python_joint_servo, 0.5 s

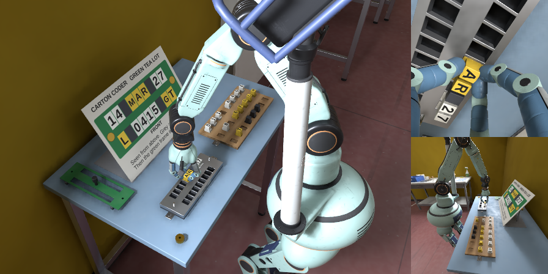R joints -39 23 126 -12 24 38, 288 248 40, 2 1 -100, 98 20 2, 10, tips 0 -26 147, 6 4 146, -6 4 146. Torso joints 283. Base. Camera -329 809 1049, 48 -52 -71, -74 -68 0
arm.servo_j([-0.681, 0.400, 2.206, -0.204, 0.422, 0.658])
arm.gripper.move(0.010)
arm.move_thumb(0.000, -0.026, 0.147)
arm.move_index(0.006, 0.004, 0.146)
arm.move_middle(-0.006, 0.004, 0.146)
torso.move(0.283)
base.move(0.000, 0.000, 0.000)

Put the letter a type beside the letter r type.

arm.gripper.move(0.034)
arm.move_thumb(0.000, -0.045, 0.145)
arm.move_index(0.015, 0.009, 0.146)
arm.move_middle(-0.016, 0.009, 0.146)
